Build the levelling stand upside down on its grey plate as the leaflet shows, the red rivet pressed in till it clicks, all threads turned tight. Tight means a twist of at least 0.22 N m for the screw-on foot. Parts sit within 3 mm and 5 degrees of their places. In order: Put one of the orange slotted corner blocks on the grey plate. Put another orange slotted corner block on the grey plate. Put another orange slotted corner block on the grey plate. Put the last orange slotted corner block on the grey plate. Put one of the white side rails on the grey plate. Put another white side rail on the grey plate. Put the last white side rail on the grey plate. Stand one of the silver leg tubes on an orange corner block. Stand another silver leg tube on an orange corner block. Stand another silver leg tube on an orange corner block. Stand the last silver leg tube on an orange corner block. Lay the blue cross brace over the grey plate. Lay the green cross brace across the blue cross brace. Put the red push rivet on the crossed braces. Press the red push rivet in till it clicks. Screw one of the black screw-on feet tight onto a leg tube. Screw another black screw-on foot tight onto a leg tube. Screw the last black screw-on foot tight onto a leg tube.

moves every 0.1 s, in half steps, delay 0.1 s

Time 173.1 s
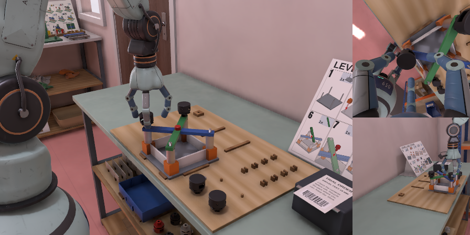C524 R478592455500600500586500449077t500453647i539523647m460523647e444464410

R538500533
R554502523
R558502501t500502499
R551500475t500503499
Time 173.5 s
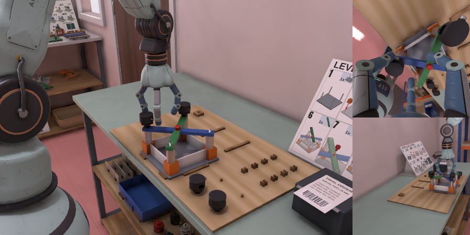C524 R488592460500600500586500449077t500452647i539523647m460523647e449467414

R535500454
R510500444
R485502442t500503500
R462500459
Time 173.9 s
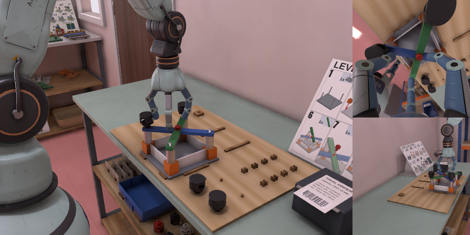C524 R492592450500600501586500448075t500455646i539523647m460523647e450466411

R445500476
R443502503t500499500
R450502524
R470500522t500496501
